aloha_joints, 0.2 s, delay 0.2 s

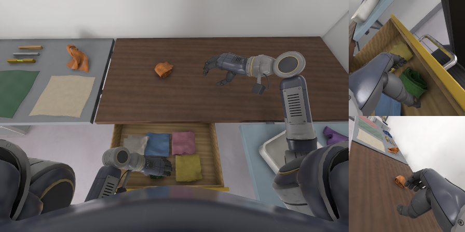R joints 63 43 -60 104 81 -73 -38, 481 -150 982, 21 33 -92, 49 78 39, 50, tips 15 14 124, 21 79 125, 4 80 125, -13 80 122, -28 82 109. L joints -9 -37 -1 117 37 -80 -92, 159 80 726, 0 1 -100, 8 100 1, 96, tips 15 10 123, 22 -104 124, 4 -104 125, -12 -105 122, -28 -100 105. Torso joints 572. Base. Head 0 63. Camera 95 -1 1413, 45 0 -89, 0 -100 0
[-0.148, -0.640, -0.017, 2.047, 0.637, -1.389, -1.597, 1.00, 0.015, 0.010, 0.123, 0.022, -0.104, 0.124, 0.004, -0.104, 0.125, -0.012, -0.105, 0.122, -0.028, -0.100, 0.105, 1.094, 0.742, -1.055, 1.820, 1.413, -1.270, -0.665, 0.52, 0.015, 0.014, 0.124, 0.021, 0.079, 0.125, 0.004, 0.080, 0.125, -0.013, 0.080, 0.122, -0.028, 0.082, 0.109, 0.572, 0.000, 0.000, 0.000, 0.001, 1.101]

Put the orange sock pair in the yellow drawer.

[-0.154, -0.649, -0.006, 2.148, 0.636, -1.466, -1.546, 1.00, 0.015, 0.010, 0.124, 0.022, -0.104, 0.124, 0.004, -0.104, 0.125, -0.012, -0.105, 0.122, -0.028, -0.102, 0.103, 1.094, 0.742, -1.055, 1.820, 1.413, -1.270, -0.665, 0.52, 0.015, 0.014, 0.124, 0.021, 0.079, 0.125, 0.004, 0.080, 0.125, -0.013, 0.080, 0.122, -0.028, 0.082, 0.109, 0.572, 0.000, 0.000, 0.000, 0.000, 1.101]
